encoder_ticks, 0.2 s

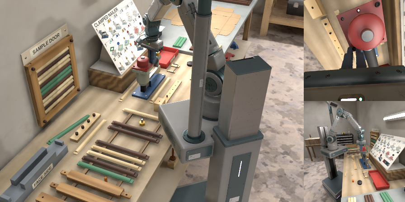R joints -35 27 -21 113 13 43 -117, 498 140 190, 0 0 -100, 83 55 0, 7. Torso joints 532. Base. Camera -1114 654 1179, 77 -24 -59, -31 -95 -1
1653,2355,1811,3328,2201,2537,712,7,532,0,0,2048

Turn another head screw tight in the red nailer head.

1585,2366,1725,3333,2261,2546,968,0,533,0,0,2048
